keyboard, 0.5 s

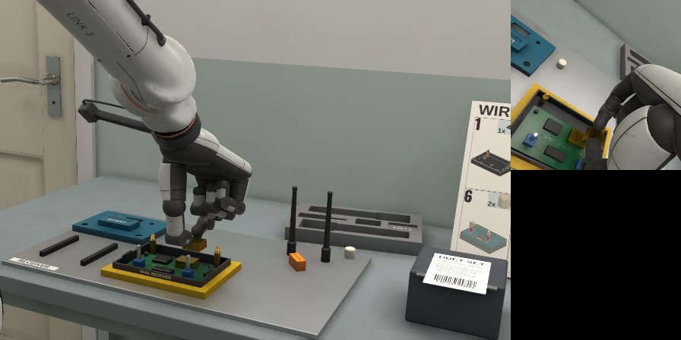R -79 335 898, 1 100 -1, 44 1 90, 6, tips 25 47 155, 25 84 157, 9 64 89, -15 60 80, -31 60 72. Base. Camera 396, 1 24 97, 100 -4 0

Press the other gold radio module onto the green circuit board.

> a44 f13 w22 q3 x6
